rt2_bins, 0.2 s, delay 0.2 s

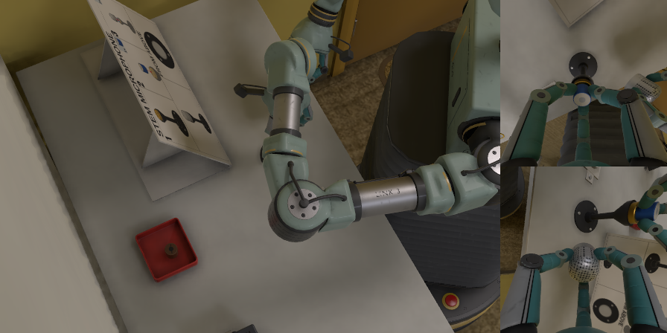R 420 -41 113, 25 58 -77, 86 24 46, 35, tips 0 -25 145, 22 13 146, -23 13 145. L 430 82 157, 1 0 -100, 54 -84 0, 19, tips 0 16 145, 16 -10 145, -15 -9 145. Base. Camera 403 880 1687, 5 -41 -91, -99 -14 1

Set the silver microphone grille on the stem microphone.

0 128 129 129 126 128 128 218 128 128 128 128 128 128 128 128 128 128 128 131 128 128 128 208 128 130 128 130 127 128 126 127 128 128 128 128
